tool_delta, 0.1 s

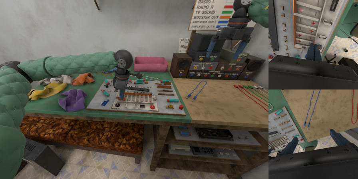R 436 144 500, 0 100 0, 98 0 -21, 110. L -71 350 433, -10 99 1, -9 1 -100, 1. Base. Camera 1231, 0 57 82, 100 0 0

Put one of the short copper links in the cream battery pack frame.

R500500500500500500500 L501500501500500500499 B500500500
